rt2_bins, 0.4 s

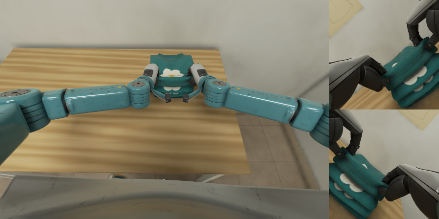R 567 -88 902, 40 13 -91, 90 12 42, 2, tips 17 42 122, 22 59 125, 4 59 125. L 559 63 904, 42 -7 -90, -91 1 -42, 2, tips 18 -41 122, 22 -59 126, 5 -58 125. Base. Camera 117 3 1402, 51 2 -86, 5 -100 0

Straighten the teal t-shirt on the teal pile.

0 148 129 157 128 122 128 255 128 128 128 128 128 128 128 128 128 148 128 157 128 122 128 255 128 127 128 128 129 127 128 129 128 128 128 128
